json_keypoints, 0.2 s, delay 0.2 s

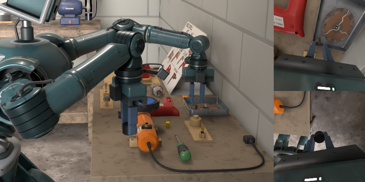R 336 -304 966, 1 0 -100, 39 -92 0, 30. L 587 262 864, 0 0 -100, 100 8 0, 24. Base. Camera 337 -1363 1367, 2 96 -28, 100 -1 1
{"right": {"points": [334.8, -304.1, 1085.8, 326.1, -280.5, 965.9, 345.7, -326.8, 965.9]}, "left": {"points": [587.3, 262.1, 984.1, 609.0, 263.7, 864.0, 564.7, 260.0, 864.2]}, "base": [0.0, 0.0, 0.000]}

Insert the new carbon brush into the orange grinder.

{"right": {"points": [334.8, -304.1, 1085.9, 332.0, -294.4, 965.9, 339.8, -312.9, 965.9]}, "left": {"points": [583.2, 184.6, 1008.1, 604.7, 186.4, 888.0, 560.4, 182.6, 888.2]}, "base": [-0.1, 0.0, 0.000]}
